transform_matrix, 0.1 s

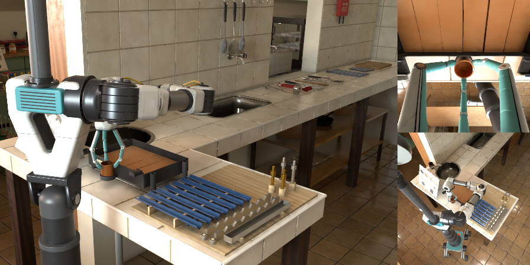R 389 0 87, 0 0 -100, -86 -50 0, 46, tips 0 -28 198, 25 15 199, -27 16 199. Base. Camera -1115 -669 743, 93 20 -31, 21 -98 2
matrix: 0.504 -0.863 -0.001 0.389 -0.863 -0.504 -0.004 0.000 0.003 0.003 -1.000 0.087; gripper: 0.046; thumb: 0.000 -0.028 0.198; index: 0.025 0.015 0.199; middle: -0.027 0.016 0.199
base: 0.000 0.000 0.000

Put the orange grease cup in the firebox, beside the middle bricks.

matrix: 0.505 -0.863 -0.004 0.389 -0.863 -0.505 -0.008 0.000 0.005 0.007 -1.000 0.079; gripper: 0.031; thumb: 0.000 -0.016 0.195; index: 0.009 0.005 0.194; middle: -0.010 0.006 0.195
